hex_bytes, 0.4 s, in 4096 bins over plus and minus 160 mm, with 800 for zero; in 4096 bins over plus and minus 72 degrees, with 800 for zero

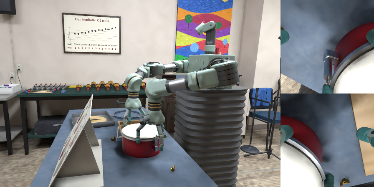R -35 365 1064, 0 100 0, 61 0 79, 102, tips 0 -62 148, 48 27 148, -50 33 148. L 68 367 822, 1 100 0, -99 1 13, 121, tips 0 69 147, 58 -34 147, -59 -34 147. Base. Camera 462, 0 18 98, 100 -2 0

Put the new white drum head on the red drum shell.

8007FE8058008008003758007C27FD84D82D8017B482D7F280A7FD7FC80080080022A80080080080080080080C80C7FC800800800
